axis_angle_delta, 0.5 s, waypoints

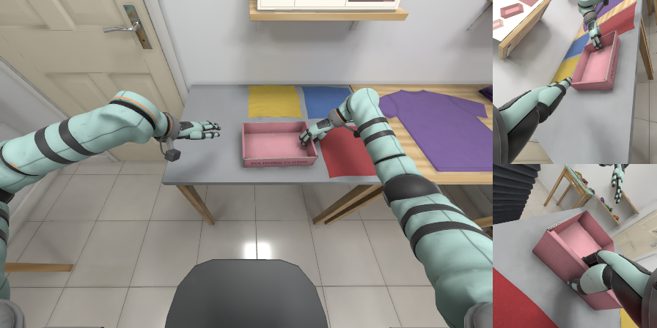R 593 -248 783, 0 0 -100, -1 100 0, 4, tips 13 42 102, 18 57 104, 4 58 103. L 478 138 901, 0 0 -100, -82 57 0, 25, tips 46 -87 63, 22 -120 81, 3 -128 86. Base. Head 0 45. Camera 180 0 1280, 54 0 -84, 0 -100 0

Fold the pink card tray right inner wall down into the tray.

right position: 0.0 0.1 0.1; rotation: -0.98 0.19 -0.03 0.2; gripper: 1.1; thumb: 0.0 -0.3 0.1; index: 0.0 0.4 0.0; middle: 0.0 0.4 0.0
left position: 0.0 0.0 0.0; gripper: 2.4; thumb: 0.0 0.0 0.0; index: 0.0 -0.1 0.0; middle: 0.0 0.0 0.0
base: 0.0 0.0 0.0
